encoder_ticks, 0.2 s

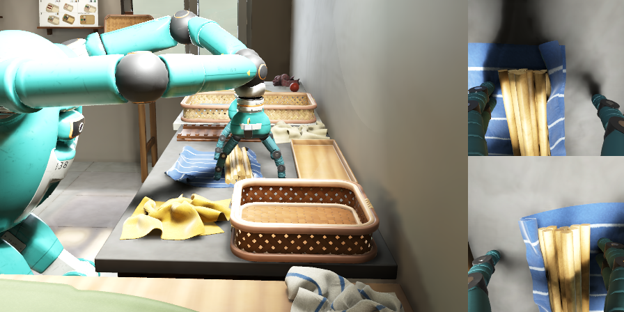R joints 120 49 -81 79 96 -86 -123, 598 -99 16, 1 0 -100, -100 0 -1, 126, tips 0 -72 145, 12 76 145, -12 76 145. L joints 135 46 -104 80 -69 73 57, 585 68 15, 1 0 -100, 100 -1 1, 126, tips 0 72 145, 12 -76 146, -12 -76 145. Torso joints 330. Base. Camera 609 -1269 391, -4 96 -27, 100 4 0
3418,2608,1121,2951,3145,1068,644,126,0,-72,145,12,76,145,-12,76,145,3580,2568,866,2964,1268,2876,2694,126,0,72,145,12,-76,146,-12,-76,145,330,0,0,2048

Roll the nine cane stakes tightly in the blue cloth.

3416,2614,1120,2969,3138,1074,656,126,0,-74,145,12,77,146,-12,76,146,3582,2575,862,2984,1258,2865,2707,126,0,74,145,12,-76,146,-12,-76,146,330,0,0,2048
